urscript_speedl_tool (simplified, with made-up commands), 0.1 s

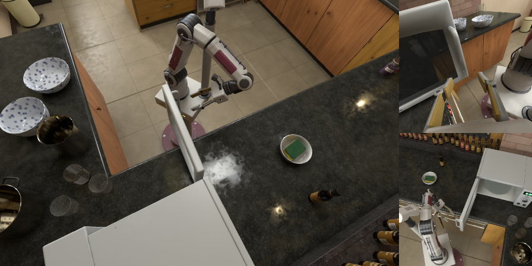R -4 876 597, -83 55 -4, -5 0 100, 70. Camera 2050, 2 90 43, 100 -3 0

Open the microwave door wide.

speedl(in_tool([0.000, 0.000, 0.000, 0.00, 0.00, 0.00]), a=5)
rq_move(132)
